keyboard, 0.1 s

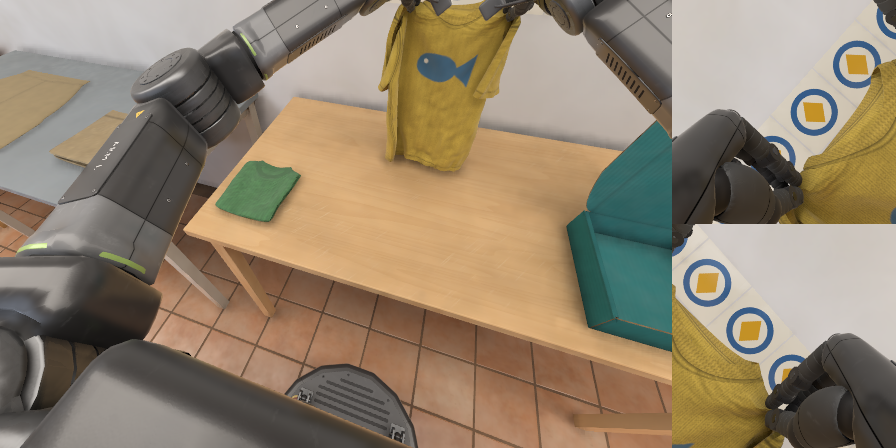R 327 161 615, 23 72 66, -5 -67 74, 0, tips 16 39 125, 22 51 126, 2 49 126, -13 47 121, -28 49 110. L 153 160 675, 22 71 66, -48 67 -56, 0, tips 16 -37 125, 22 -51 126, 6 -48 126, -13 -47 122, -28 -49 109. Base. Head 18 51. Camera 566, -1 80 59, 100 2 0

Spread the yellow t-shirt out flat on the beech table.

R> a2 f3 s6 L> a2 f2 s6
